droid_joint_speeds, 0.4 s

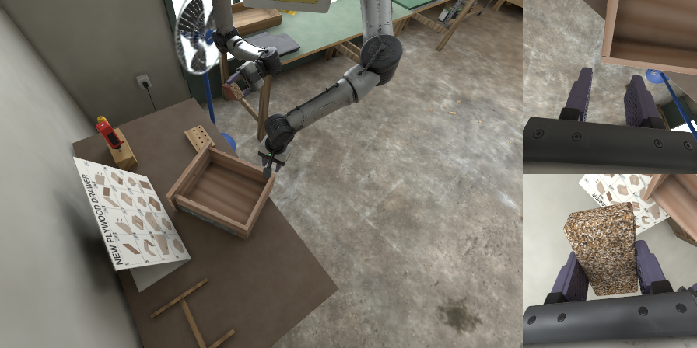R joints -21 4 -43 126 -84 -93 17, 280 -162 1105, 62 -72 -31, 25 56 -79, 54. L joints 72 7 -108 68 80 -64 -138, 537 -6 1006, -1 -2 -100, -40 -92 2, 40. Torso joints 593. Base. Camera 1019 -53 1700, -53 1 -85, -5 100 5

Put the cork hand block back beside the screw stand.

[0.00, 0.00, 0.00, 0.00, 0.00, 0.00, 0.00, 0.53, 0.00, 0.00, 0.00, 0.01, 0.00, 0.00, 0.00, 0.58, 0.091, 0.000, 0.000, 0.000]
